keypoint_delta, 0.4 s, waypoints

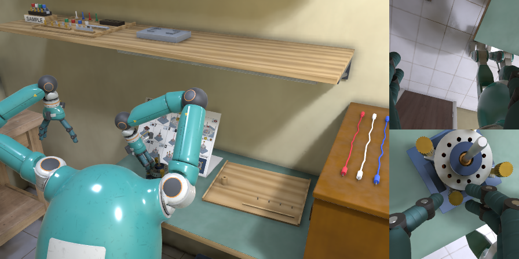R -202 834 1270, 30 95 11, 59 -9 -80, 27, tips 0 -22 146, 12 22 147, -12 22 146. L -565 720 1312, 0 100 0, 98 0 -22, 126, tips 0 75 145, 12 -74 147, -12 -74 147. Camera 1815, 0 46 89, 100 0 0

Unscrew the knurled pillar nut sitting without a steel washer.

R501500501537490495464511503t500507500i500494500m500496500 L500500500
